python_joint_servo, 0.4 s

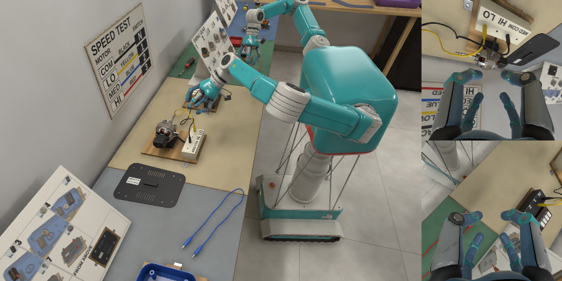R joints 106 104 -88 125 126 -67 50, 376 -308 155, 12 43 -89, 97 -23 2, 46, tips 0 -30 124, 30 0 123, 0 30 123, -30 0 123. L joints 118 43 -93 89 73 -76 41, 622 119 203, 68 16 -72, -65 59 -48, 47, tips 0 30 123, 30 0 123, 0 -31 123, -30 0 123. Torso joints 306. Base. Camera 529 920 823, 2 -70 -71, -100 -3 -1
right.servo_j([1.841, 1.820, -1.538, 2.174, 2.205, -1.168, 0.875])
right.gripper.move(0.046)
right.move_thumb(0.000, -0.030, 0.124)
right.move_index(0.030, 0.000, 0.123)
right.move_middle(0.000, 0.030, 0.123)
right.move_ring(-0.030, 0.000, 0.123)
left.servo_j([2.057, 0.746, -1.619, 1.551, 1.273, -1.330, 0.719])
left.gripper.move(0.047)
left.move_thumb(0.000, 0.030, 0.123)
left.move_index(0.030, 0.000, 0.123)
left.move_middle(0.000, -0.031, 0.123)
left.move_ring(-0.030, 0.000, 0.123)
torso.move(0.306)
base.move(0.000, 0.000, 0.000)

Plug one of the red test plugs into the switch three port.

right.servo_j([1.657, 1.967, -1.662, 2.130, 2.328, -0.994, 1.042])
right.gripper.move(0.047)
left.move_middle(0.000, -0.031, 0.124)
